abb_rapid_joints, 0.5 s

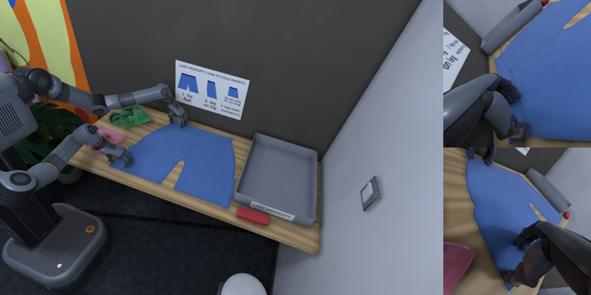R joints 64 -6 -97 87 22 -77 95, 342 283 21, 0 -1 -100, 90 44 0, 52, tips 16 13 123, 27 81 125, 6 81 125, -16 81 121. L joints 10 40 39 65 48 -73 -44, 454 689 22, -1 -1 -100, -100 -2 1, 52, tips 17 -13 123, 27 -81 125, 6 -81 125, -16 -82 121. Torso joints 671. Base. Camera 979 -349 954, -15 71 -69, 93 33 14
T_ROB_R: MoveAbsJ [64.2,-6.3,-97.2,87.2,22.0,-76.9,95.0], vmax, fine, tool0;
T_ROB_R: g_MoveTo 52.0;
T_ROB_R: Set_thumb [16.5,12.5,123.3];
T_ROB_R: Set_index [26.6,80.7,124.9];
T_ROB_R: Set_middle [5.6,81.4,124.6];
T_ROB_R: Set_ring [-15.7,81.2,121.2];
T_ROB_L: MoveAbsJ [10.5,40.0,39.0,65.0,47.9,-72.6,-43.5], vmax, fine, tool0;
T_ROB_L: g_MoveTo 51.6;
T_ROB_L: Set_thumb [16.5,-12.7,123.4];
T_ROB_L: Set_index [26.6,-80.5,124.7];
T_ROB_L: Set_middle [5.6,-81.1,124.7];
T_ROB_L: Set_ring [-15.7,-81.6,121.1];
Set_torso [670.5];
Set_base [0.0,0.0,0.0];

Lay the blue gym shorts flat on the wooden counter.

T_ROB_R: MoveAbsJ [63.9,-6.7,-97.7,86.1,21.7,-76.1,95.1], vmax, fine, tool0;
T_ROB_R: g_MoveTo 52.4;
T_ROB_R: Set_thumb [16.5,12.2,123.4];
T_ROB_R: Set_index [26.6,80.9,124.9];
T_ROB_R: Set_middle [5.6,81.3,124.7];
T_ROB_R: Set_ring [-16.1,81.0,121.1];
T_ROB_L: MoveAbsJ [10.9,40.1,38.7,63.3,48.1,-71.6,-44.3], vmax, fine, tool0;
T_ROB_L: g_MoveTo 51.4;
T_ROB_L: Set_thumb [16.6,-12.4,123.4];
T_ROB_L: Set_index [26.6,-81.0,124.8];
T_ROB_L: Set_middle [5.6,-81.6,124.6];
T_ROB_L: Set_ring [-16.0,-81.6,121.1];
